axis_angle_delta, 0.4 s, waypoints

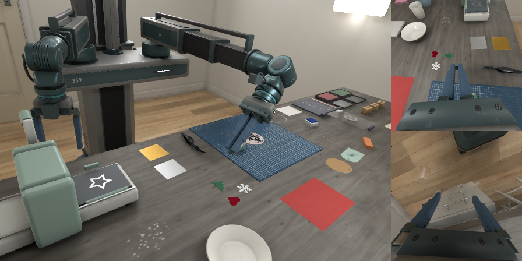R 430 -330 751, 0 0 -100, 44 90 0, 80. L 750 0 825, 11 -71 -69, -99 -15 0, 8. Camera 1104 -416 1154, -68 56 -48, 60 80 9

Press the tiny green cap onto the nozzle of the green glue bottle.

right position: 0.0 0.0 3.1
left position: 0.0 0.0 2.8; rotation: 0.95 0.32 -0.05 0.9; gripper: 0.5
